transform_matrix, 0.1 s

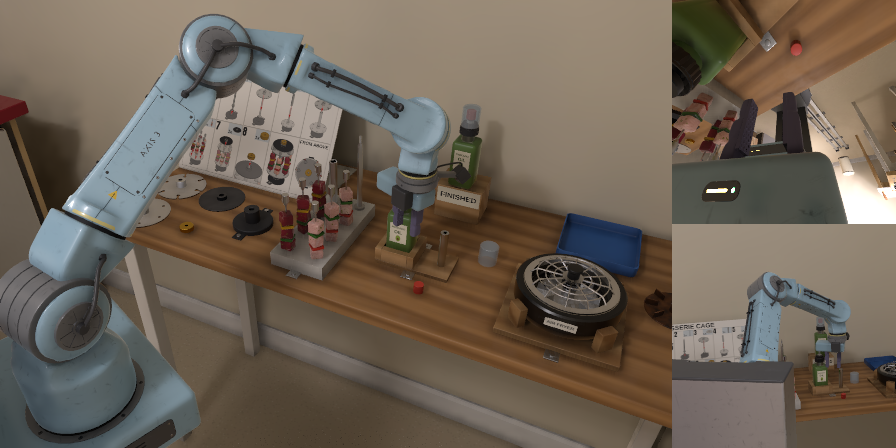R 613 -152 137, 1 1 -100, -7 -100 -1, 31. Base. Camera -34 -664 701, 55 61 -56, 74 -68 -1
matrix: 0.998 -0.069 0.007 0.613 -0.069 -0.998 0.006 -0.152 0.007 -0.006 -1.000 0.137; gripper: 0.031
base: 0.000 0.000 0.000

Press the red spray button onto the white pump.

matrix: 0.999 0.054 0.006 0.612 0.053 -0.999 0.006 -0.174 0.007 -0.006 -1.000 0.094
